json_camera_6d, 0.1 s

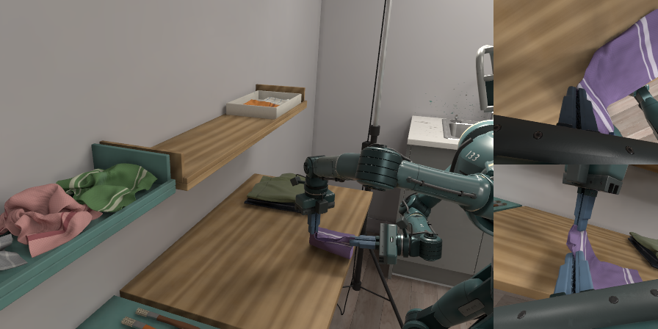R 318 228 1222, -95 -2 32, 24 -72 65, 3. L 203 198 1255, 1 92 39, 91 -17 38, 3. Base. Camera 1509, 1 -94 -33
{"right": {"position": [0.318, 0.228, 1.222], "rotation": [-0.213, -0.694, -0.688, 0.237, -0.720, 0.652], "gripper": 0.003}, "left": {"position": [0.203, 0.198, 1.255], "rotation": [-0.419, -0.354, 0.836, 0.908, -0.174, 0.382], "gripper": 0.003}, "base": [0.000, 0.000, 0.000]}

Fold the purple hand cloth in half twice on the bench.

{"right": {"position": [0.322, 0.220, 1.230], "rotation": [-0.180, -0.789, -0.588, 0.269, -0.614, 0.742], "gripper": 0.000}, "left": {"position": [0.207, 0.188, 1.264], "rotation": [-0.511, -0.312, 0.801, 0.860, -0.180, 0.478], "gripper": 0.006}, "base": [0.000, 0.000, 0.000]}
